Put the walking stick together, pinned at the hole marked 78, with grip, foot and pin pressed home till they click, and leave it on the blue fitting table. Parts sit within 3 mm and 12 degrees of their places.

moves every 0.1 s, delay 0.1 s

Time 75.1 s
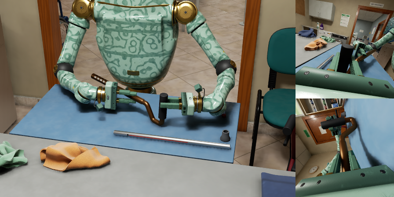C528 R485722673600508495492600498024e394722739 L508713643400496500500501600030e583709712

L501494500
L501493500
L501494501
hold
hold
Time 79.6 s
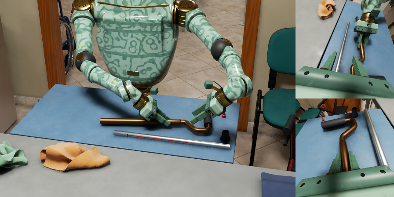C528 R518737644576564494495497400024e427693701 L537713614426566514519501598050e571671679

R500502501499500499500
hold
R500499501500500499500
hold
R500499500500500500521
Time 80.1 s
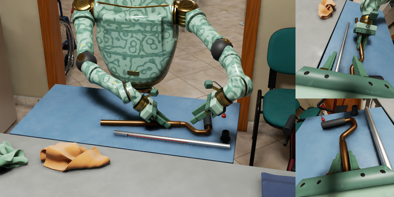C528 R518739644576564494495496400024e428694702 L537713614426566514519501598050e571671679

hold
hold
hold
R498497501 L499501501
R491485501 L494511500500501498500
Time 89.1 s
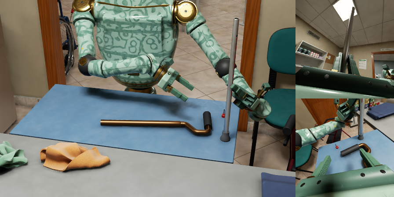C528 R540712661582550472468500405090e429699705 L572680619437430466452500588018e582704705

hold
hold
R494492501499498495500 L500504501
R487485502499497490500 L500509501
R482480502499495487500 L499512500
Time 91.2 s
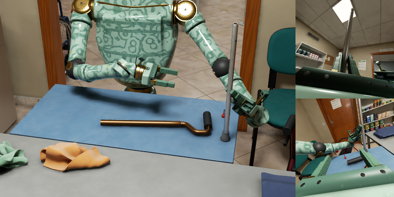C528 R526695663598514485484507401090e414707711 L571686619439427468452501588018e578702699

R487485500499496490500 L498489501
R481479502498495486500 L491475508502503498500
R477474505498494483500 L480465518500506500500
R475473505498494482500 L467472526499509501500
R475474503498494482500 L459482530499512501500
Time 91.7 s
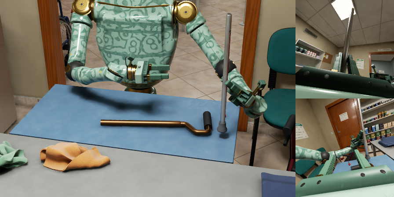C528 R517685663599492494494508400060e413711715 L565676623436430470457500590018e582707709

R475474503498493482500 L455488533500513500500
R475474504498493482500 L455488534499513500500
R475474504498494483500 L455488535499513500500
R475474504499494482500 L455488534499513500500
R475474504499493482500 L455488534500513500500
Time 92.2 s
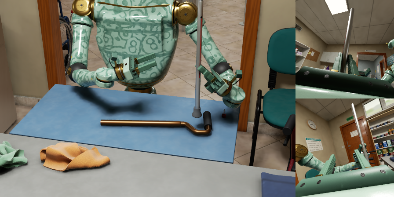C528 R504671664592462505508505400060e415715720 L541670640430430485479500598018e581715720

R475475504498493483500 L455488534500514500500
R478479503498494485500 L455488534499514500500
R483484503499496488500 L456488533499513500500
R491491502500498493500 L456488533500513500500
L457489533500513500500
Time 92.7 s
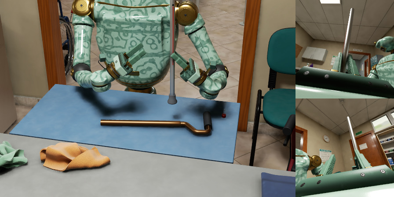C528 R493661665578439515519501402060e418716720 L517663656429430502503500600018e577719723

L463490529499511500500
R500500500 L472492522499508500500
L484495512500505500500
hold
L499500501
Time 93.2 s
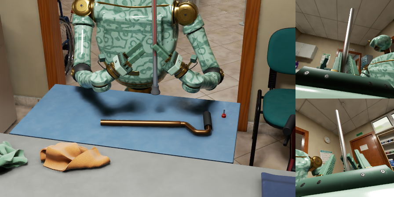C528 R492660665578439515519501402060e419716720 L502659667430430513518500598018e571721722

hold
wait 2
R499499502
R499498503
hold
hold
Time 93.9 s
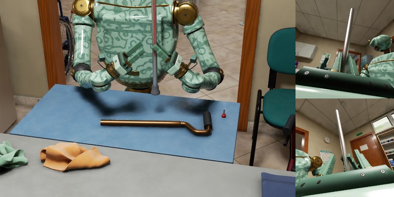C528 R492660666578439515519501402060e419716720 L502660667430430513518500598018e571721722

hold
R506492503
R513484505499500499500
R519479506
R521478506500500499500
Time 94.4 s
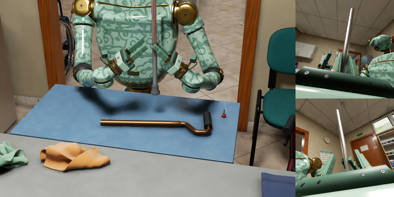C528 R496656667577438515519500402060e420715720 L502660667430430513518500598018e571721722

R520479505
R518483504
R514487503
R510491502
R505495502
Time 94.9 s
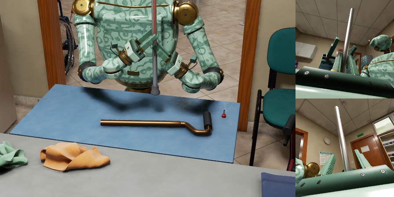C528 R505647670577438515519500402060e427713717 L502660667430430513518500598018e571721722

R502498501
hold
hold
R500500501500500500460
R500500501500500500460
R500499501500500500460
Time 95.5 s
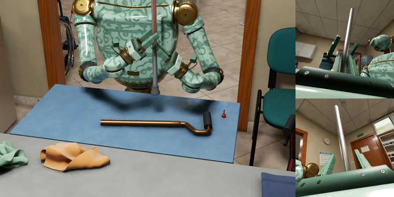C528 R506646670577438515519500402049e428712717 L502660667430430513518500598018e571721722

R499499501500500500479
hold
hold
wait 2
L501500500500500500540
L501500500500500500540
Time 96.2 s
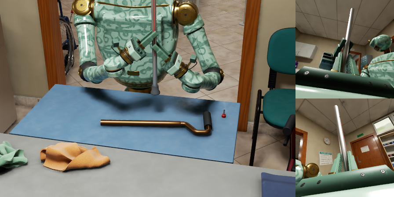C528 R506646670577438515519500402018e428712717 L502660667430430513518500598018e571721722

L500500501500500500530
hold
R494504500499500502500 L506506499
R482513498498501507500 L517517497
R469521496498503512500 L521527494499499497495
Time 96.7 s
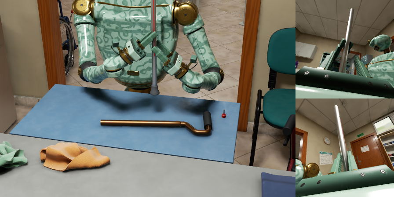C528 R505647670577439515519500402018e427713717 L503661667430430513518500598060e572721722

R460526496497504515500 L516534492499499491500
R456529496497504517500 L505534491498499486500
R455530496497503518500 L494530491497499483500
R455529495497503518500 L487525492497499481500
R454529495496504518500 L485525492498499480500
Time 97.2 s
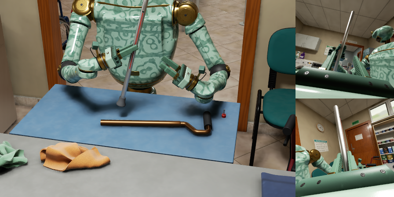C528 R485661666592463512512499401018e401711719 L509677663418444513516500599055e579717723

R454528495496504518500 L486524492497499481500
R453528495497504518500 L487525491497499480500
R453527494497504518500 L487525492497498480500
R452527494497504518500 L487525492497498480500
R452527495497503518500 L488525492498498481500
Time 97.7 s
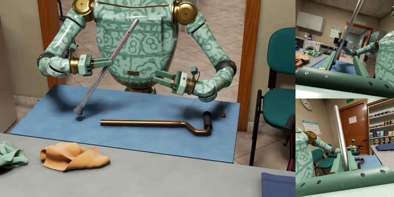C528 R460677662600496505505495400018e378702724 L501690658404476512513498599055e585710716

R452528494497504518500 L488526491498498480500
R452529494497504518500 L488526491497499480500
R452530494498504519500 L489525491497499480500
R452531494498504519500 L490525491497498480500
R453532494497504518500 L490525491497498480500
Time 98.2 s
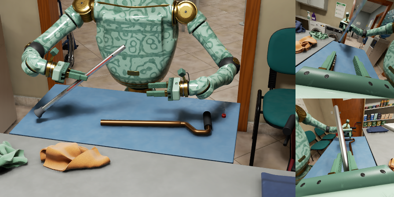C528 R434693658596528497500490400018e364691729 L495704652401512510510498599055e587703709

R453533494497504517500 L490524492497498481500
R453534494498504517500 L490524491497498480500
R454534495498504517500 L490525491497499480500
R454534494497505517500 L491524491497499481500
R454535494497505517500 L492522492498498482500
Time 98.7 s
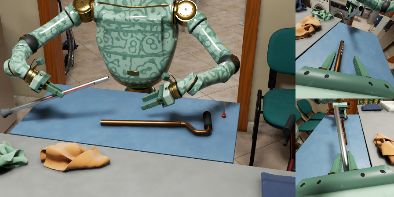C528 R409711654582556489497484401018e358684733 L489718647412546506506499600055e584697700

R456538495498504517500 L494517493498498485500
R462535496498503515500 L496511496498499490500
R470529496498503512500 L499505499499500495500
R480520498499502508500
R491508499
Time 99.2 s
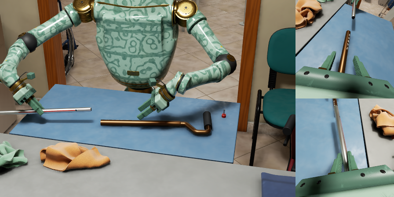C528 R387730650564575481496478403018e357683734 L486726644424565503504500600055e579694694

R498501500
hold
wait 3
R501498500
hold
hold
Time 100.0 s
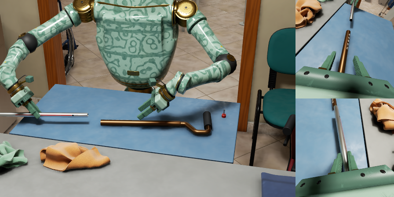C528 R385732650562576480496478403018e357683733 L486726644424565503504500600055e579694693

hold
L489515503500501500500
L479529505
L476531505500501500500
L480523503
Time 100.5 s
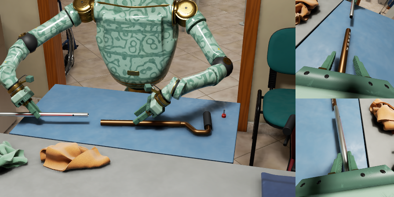C528 R385732650562576480496478403018e357683733 L480734645424565505506500600055e576697693

L488512502
hold
L500500501
hold
hold
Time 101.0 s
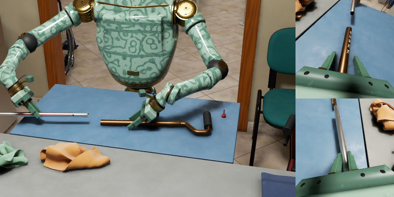C528 R385732650562576480496478403018e357683733 L476739646424565504506500600055e571700693

hold
L501499500
hold
L501499500
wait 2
L500499501500500500460
L500499501500500500460
L500500500500500500460
L501500500500500500477
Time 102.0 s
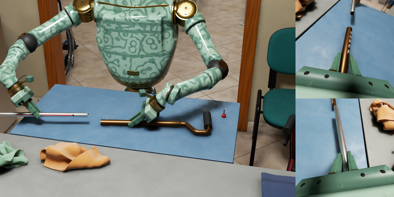C528 R385732650562576480496478403018e357683733 L476738645424565505506500600023e571700693

R501499501
R505502502500501501500 L500497500500500501500
R508504503 L500495501500500502500
R510505503500501500500 L500494501
R510505503500501500500 L500494501500500502500
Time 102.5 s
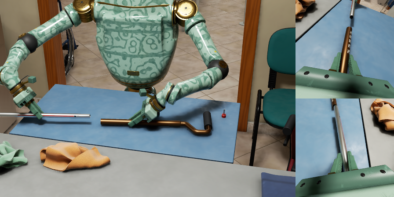C528 R388734651561577479495478403018e357684734 L476737645423564505506500600024e571700693

R506503502
R502501501
L500499500
hold
hold
hold
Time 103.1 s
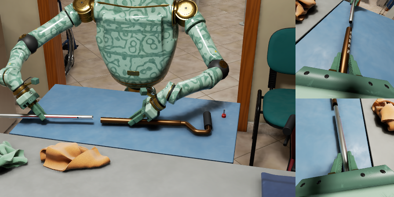C528 R390735651561576479494478403018e357685735 L476736645422563505506500600024e571700693

R505501500504500500500
R511503500509500500500
R515504501511500501500
R513503501510500501500
R508502501506500500500
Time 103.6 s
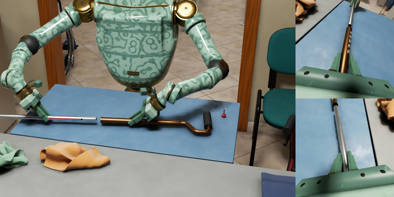C528 R394737651560579488494490401018e359685731 L476736645423563505506500600024e571700693

hold
hold
hold
R503498500
R507498500
R509499500
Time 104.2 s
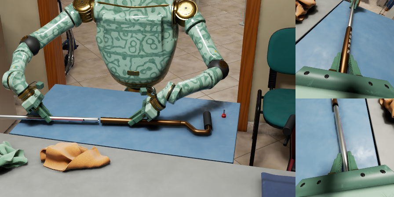C528 R396737651560579491494493400018e361685729 L476736645423563505506500600024e571700693

R509499500
R510499500
R512499500
R516500499e505506498
R519499499e506507497
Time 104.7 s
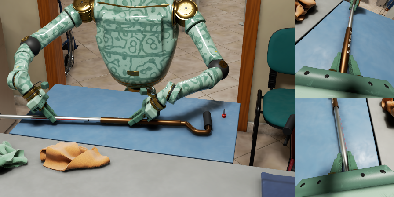C528 R401737651560579491494493400018e362686728 L476736645422563505506500600024e571700693

R518499499
R514499499
R508499500
hold
R500499501500500500500
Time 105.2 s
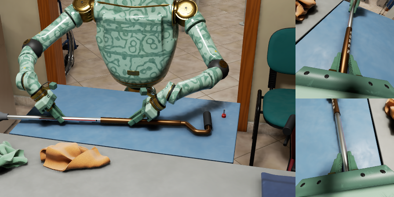C528 R409737650560579491494493400018e364688727 L476736645422563505506500600024e571700693

hold
hold
hold
R513499500504500500500
R527500499508500500500
R538500498511500499500
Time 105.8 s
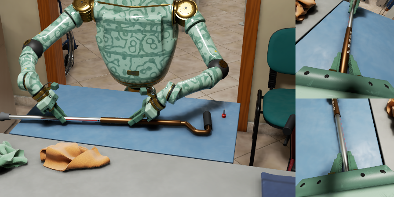C528 R413737651561579494494497400018e365688726 L476736645422563505506500600024e571700693

R542500498513500499500
R541500498512500499500
R537500498509500499500
R527499499505500499500
R516499500
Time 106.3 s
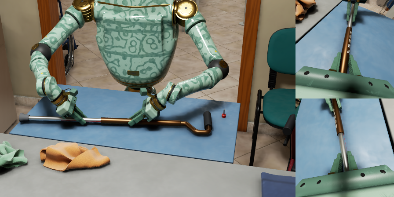C528 R433738650561579509494516402018e376689715 L477736645423563505506500600024e571700693

R507499501
hold
hold
hold
R500500501500500499518
hold
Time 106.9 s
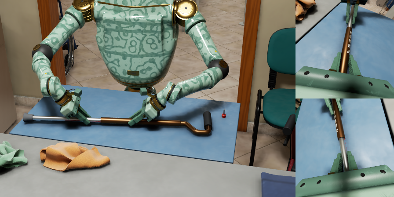C528 R435738650561579510494517402018e378689713 L476736645423563505506500600024e571700693

hold
R500499500500500500500
R506499500499500499500
R516500499497500497500
R527500498495500495500
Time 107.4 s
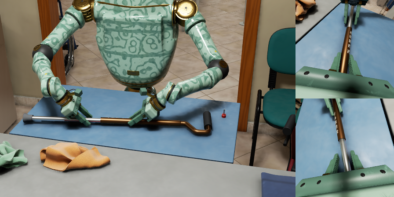C528 R437738650562578509494516402036e378689713 L476736645423563505506500600024e571700693

R533500497493501494500
R536501497492501493500
R537500497492501492500e514520504
R533500497493501493500
R528500498494501495500
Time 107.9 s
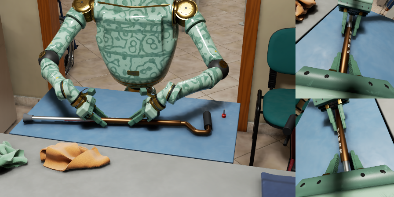C528 R455738648572570500495505400036e384697715 L476736645423563505506500600024e571700693

R519500498495500496500
hold
hold
R500499501
hold
R500499501500500500490
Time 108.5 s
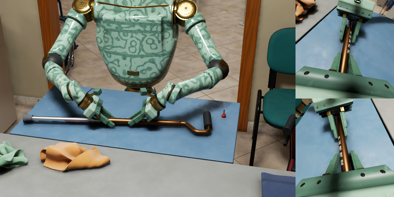C528 R462739648575566496495500400036e388701715 L476736645423563505506500600024e571700693

hold
hold
hold
R500499501500500500497
hold
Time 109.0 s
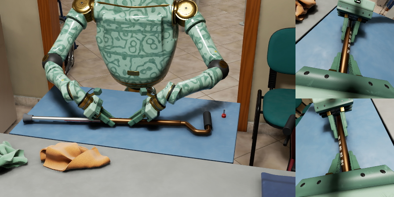C528 R462738648575566496495500400026e388701715 L476736645423563505506500600024e571700693

R500499501500500500490
R500500501500500500490
R500500500500500500490
hold
R500499501
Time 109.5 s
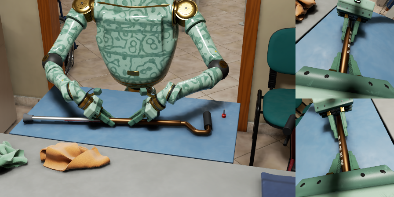C528 R462739648575566496495500400024e388701715 L476736645423563505506500600024e571700693

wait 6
R500500501
hold
hold
L501498500500500501521
hold
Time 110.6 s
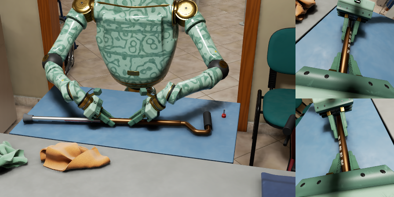C528 R462739648575566496495500400024e388701715 L476736645423563505506500600024e571700693

hold
hold
L503492501
L510479500
L519468500499499500500
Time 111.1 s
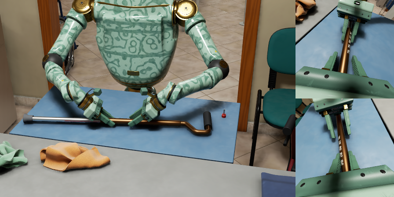C528 R462739648575566496495500400024e388701715 L477735645422563505506499600045e572700693

L528464501500497500500
L536469504500494501500
L544482508500490501500
L548495511499487502500
L550501513499486502500
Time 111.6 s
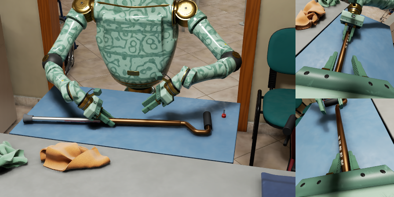C528 R462739648575566496495500400024e388701715 L493720647422562497497500600045e588692699

L551504513500485502500
L551505513500485502500
L550505513499485502500
L551504514499485502500
L545503512500487502500
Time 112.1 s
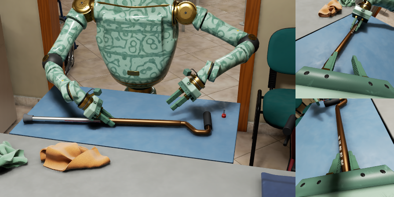C528 R462739648575566496495500400024e388701715 L520722654424559474469502595045e609679722

L535502509500490501500
L526502507500492501500
L524502507500492501500
L528503507500491501500
L533503507499490501500
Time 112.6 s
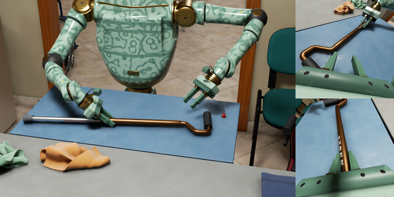C528 R462739648575566496495500400024e388701715 L538724659428557460452501588045e616653729

L535502508499490501500
L538503510500489501500
L545504512500486502500
L550505514499485502500
L552505514499485502500
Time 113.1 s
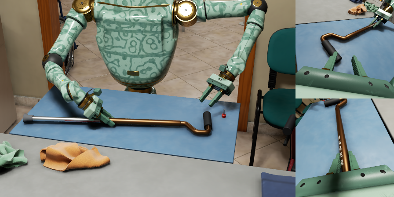C528 R462739648575566496495500400024e388701715 L558725664437556446435501576045e617646741

L547505513499486501500
L539504511500488501500
L526502507500492501500
L512500503
hold
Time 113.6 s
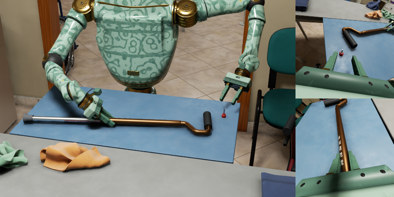C528 R462739648575566496495500400024e388701715 L580727670450553432419500559045e617644755

hold
hold
hold
L499500501
hold
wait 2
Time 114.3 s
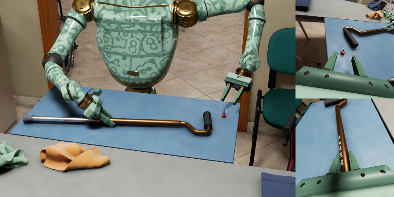C528 R462739648575566496495500400024e388701715 L581728671450553432419500559045e617644756

L495508493
L491517486
L489522482
L489521482
L490517485
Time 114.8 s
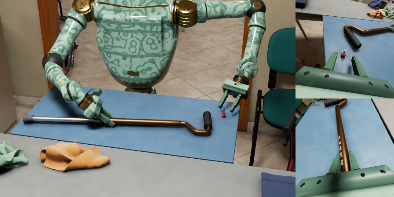C528 R462739648575566496495500400024e388701715 L577735664450553432419500559045e618651750

L493511490
L496505496
L499501499
hold
hold
L499501500500500500460
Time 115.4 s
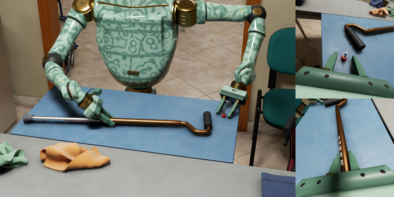C528 R462739648575566496495500400024e388701715 L575739661450553431419500559044e618656744

L499501500500500500460
L498501500501500500469
hold
L498492501
L499478501
